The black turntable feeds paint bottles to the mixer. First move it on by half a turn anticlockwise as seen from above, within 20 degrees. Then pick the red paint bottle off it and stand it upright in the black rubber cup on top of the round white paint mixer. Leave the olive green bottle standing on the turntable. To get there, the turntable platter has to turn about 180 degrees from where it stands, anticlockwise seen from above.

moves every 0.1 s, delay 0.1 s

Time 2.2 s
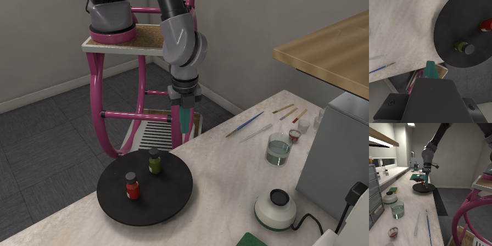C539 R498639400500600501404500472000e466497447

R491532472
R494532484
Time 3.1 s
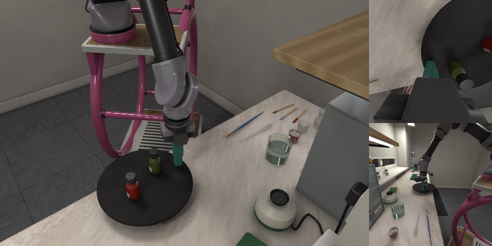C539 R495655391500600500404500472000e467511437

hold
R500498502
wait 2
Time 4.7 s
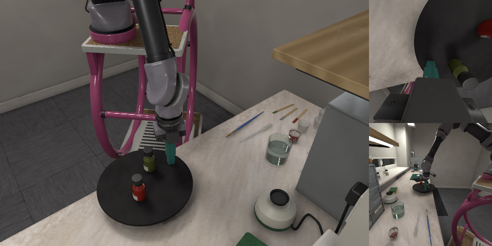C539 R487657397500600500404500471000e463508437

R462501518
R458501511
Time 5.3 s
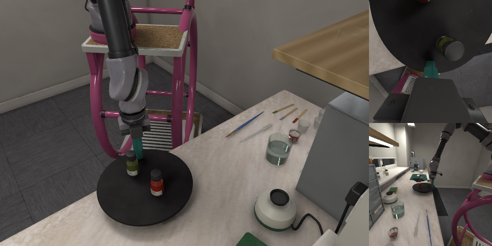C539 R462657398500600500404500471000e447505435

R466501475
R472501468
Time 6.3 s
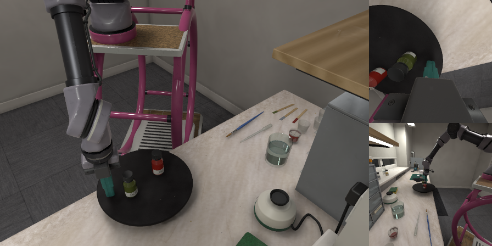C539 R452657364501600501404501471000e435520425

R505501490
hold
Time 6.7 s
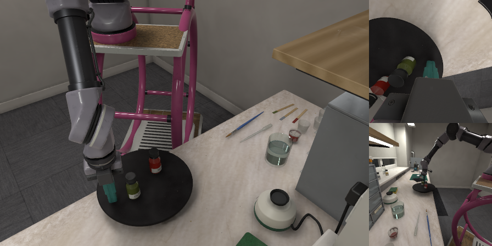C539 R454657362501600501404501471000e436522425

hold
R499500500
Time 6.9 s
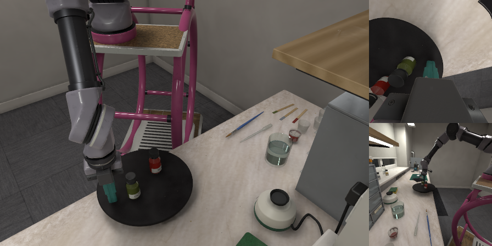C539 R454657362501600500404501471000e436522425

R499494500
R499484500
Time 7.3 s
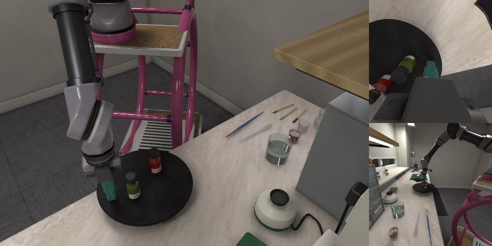C539 R453651362500600500404500472000e436517427

R505451505494497498500
R511454511489494496500
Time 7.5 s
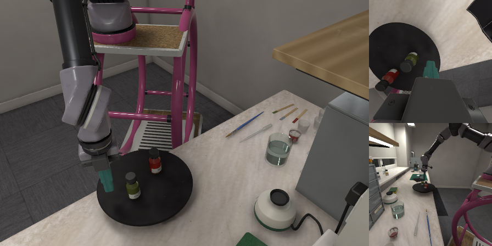C539 R454641362501600497405500470000e435509431

R517467518485493495500
R523482524484492494540
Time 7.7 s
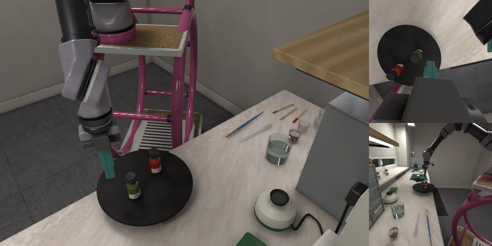C539 R457633365505599486406500465000e434499438

R525492527485492494540
R526495527485492493540
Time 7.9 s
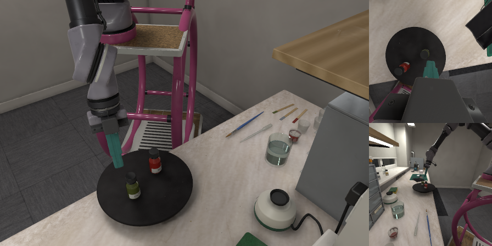C539 R463632371511596475409500459000e435493442

R527497528485492492540
R526497529485492492529
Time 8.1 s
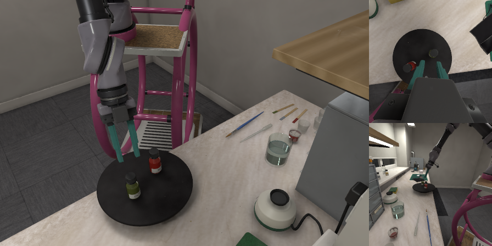C539 R468631377518592465411500454040e436490446

R525498528486493492500
R523500526489494493500
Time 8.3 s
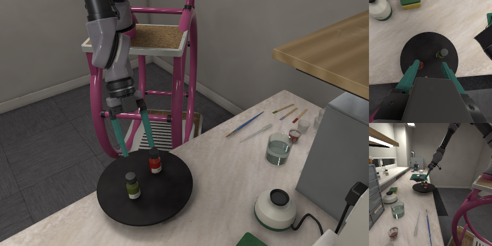C539 R474631383525587457414500449059e439488448

R516503518493496495500
R510504511495498497500
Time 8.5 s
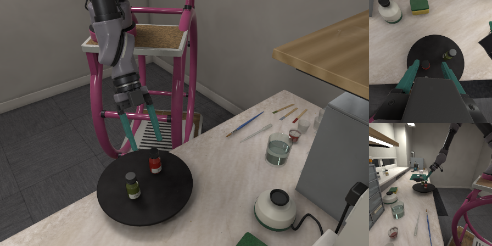C539 R478632387530583453416500446059e441488448

R504503505
hold
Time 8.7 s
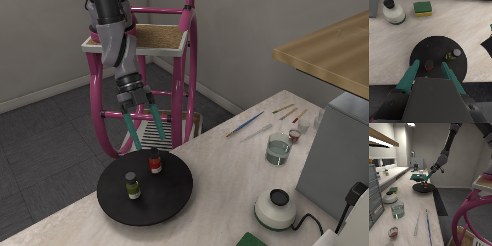C539 R479633388531582452416500446059e442489447

hold
R500499501500499500500
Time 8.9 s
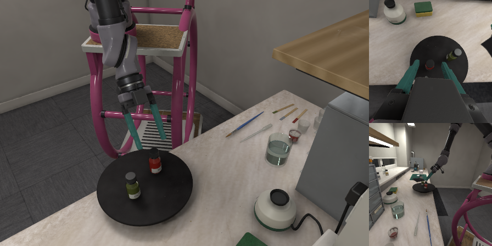C539 R479633388531582452416500446059e442489447

hold
hold
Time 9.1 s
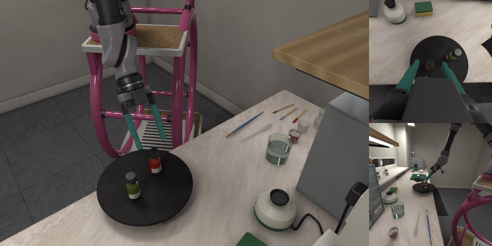C539 R479633388531582452416500445059e442489447

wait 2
R501505500e507505497
R502513499e509511491
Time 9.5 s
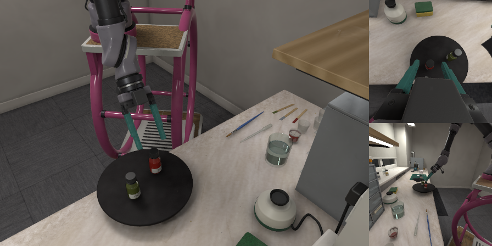C539 R479633388531582452416500445059e443490446

R503524497
R502531497
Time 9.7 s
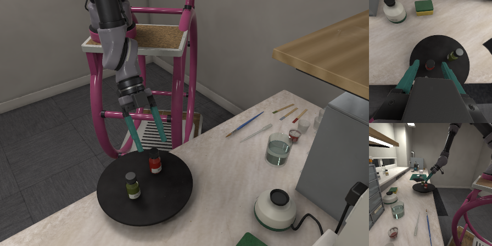C539 R479637387531582452416500445059e445494443

R503530497
R502525498
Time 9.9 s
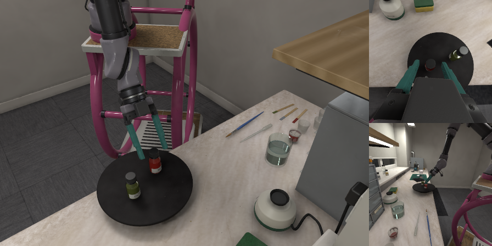C539 R480644387531582452416500445059e446500439

R501517499
R501510499
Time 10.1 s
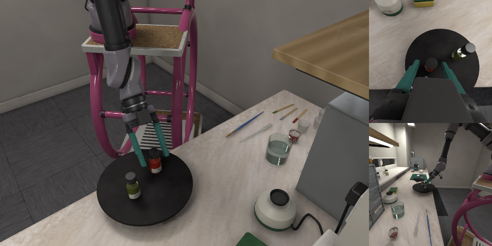C539 R480649386531582452416500445059e447504436

R501504500
hold
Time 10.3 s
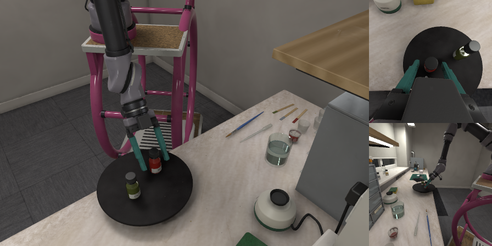C539 R480651386531582452416500445059e448505435

hold
R500499501500500500466
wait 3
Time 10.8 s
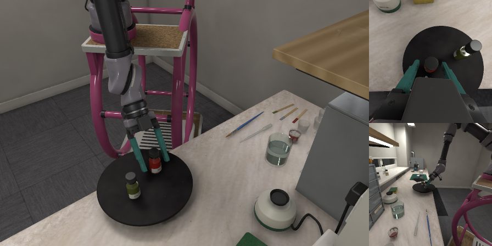C539 R480652386531582452416500445059e448505435

hold
hold
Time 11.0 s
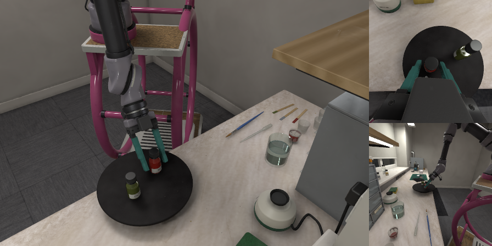C539 R480652386531582452416500445033e448505435

R500498501
hold
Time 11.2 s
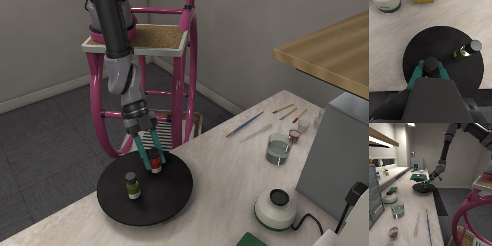C539 R480652386531582452416500445033e448505435

R500498501500500500490
hold
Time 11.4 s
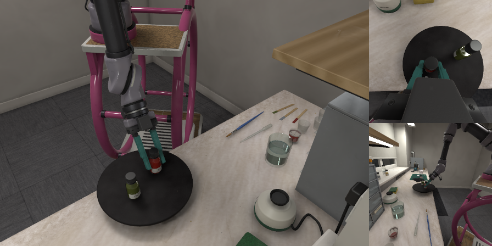C539 R480651386531582452416500445033e448505435

hold
R501491501
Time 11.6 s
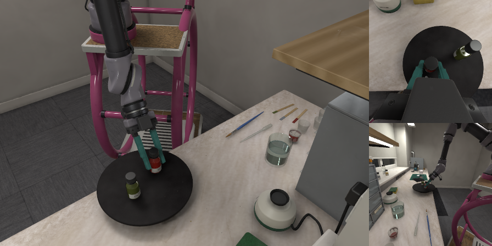C539 R480651386531582452416500445033e447505435

R502482500
R508469498500499500500
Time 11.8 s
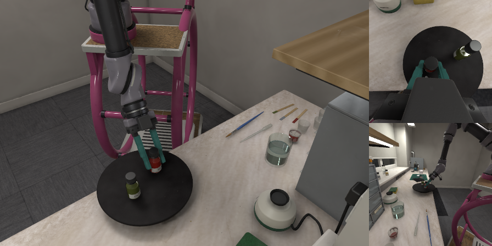C539 R480649386531582452416500445033e447502437

R516461495500498500500
R530464490500495500500
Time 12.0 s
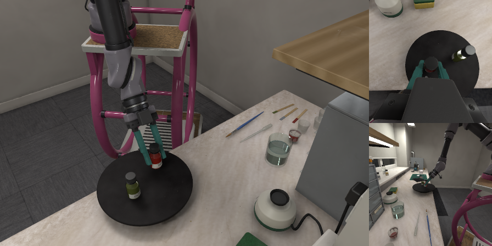C539 R483642385532582452417500444033e447496442

R543474486500492500500
R551486483500491500500
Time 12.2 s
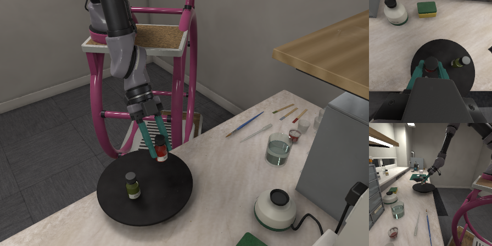C539 R490635382534582454419500441033e448494444

R554494482500490500500
R555498482500489500500
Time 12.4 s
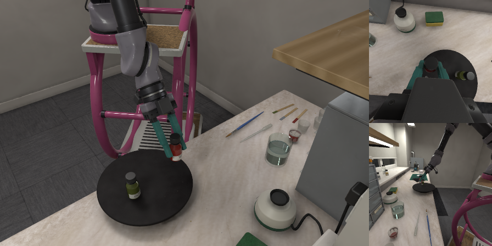C539 R501633378537582457424500435033e451496442

R555498482499488500500
R554499483499489499500
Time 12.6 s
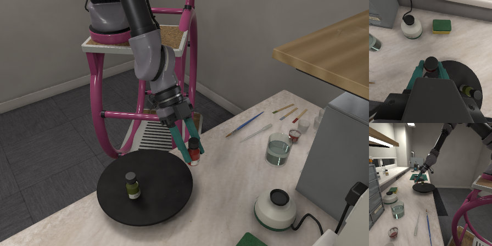C539 R513633374540582460429500429033e453501439

R554499483500489499500
R553498482500489500500
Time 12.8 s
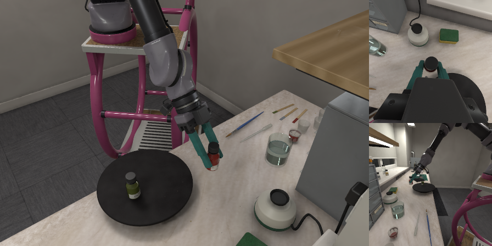C539 R525633370544582463435500424033e454507435

R553498482500490500500
R553499483499491499500
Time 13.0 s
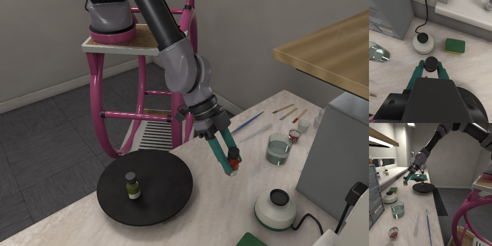C539 R536633366546582467442500419033e456514431

R551501483499493499500
R543505486499496500500
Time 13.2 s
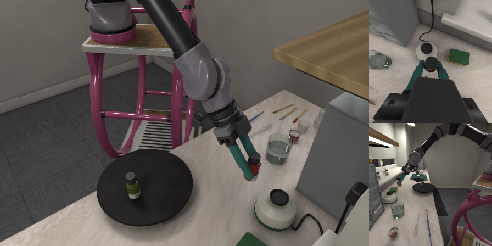C539 R548634362548582470447500415033e459522429

R533510489500498500500
R520512494
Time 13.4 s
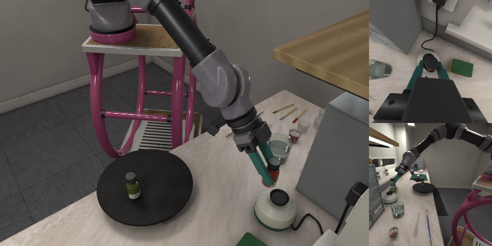C539 R556635359549582471450500414033e464529427

R509511497
R503505500
